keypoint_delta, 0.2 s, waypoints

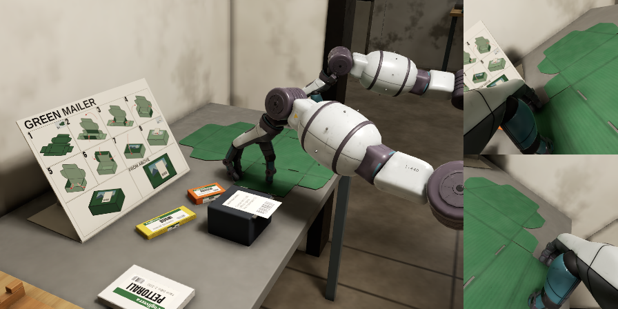R 285 571 1534, 10 99 -5, -88 11 45, 76, tips 22 10 153, 30 106 154, 6 106 154. L 63 571 1107, 8 100 -5, 88 -9 -46, 76, tips 21 -10 153, 30 -106 155, 6 -106 154. Base. Camera 596, 0 42 91, 100 0 0

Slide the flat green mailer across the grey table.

R529503485500499499509501496t500499501i500498501m500500500 L528503484500499501509501499t500500500i500502500m500500501
